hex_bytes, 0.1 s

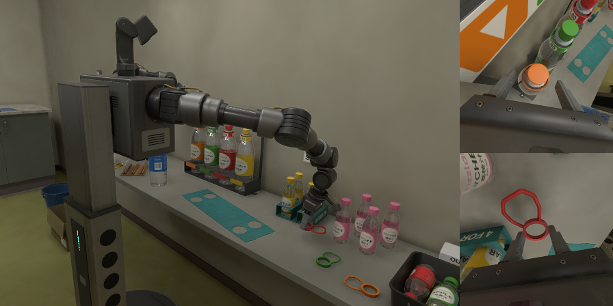R 317 569 1066, -19 97 15, -59 0 -81, 49. L -188 300 1797, 56 80 -21, -35 0 -94, 81. Base. Camera 629, 1 27 96, 100 -4 0

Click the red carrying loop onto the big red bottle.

7517D370E800800800A6872C7E976187D80B763441800800800
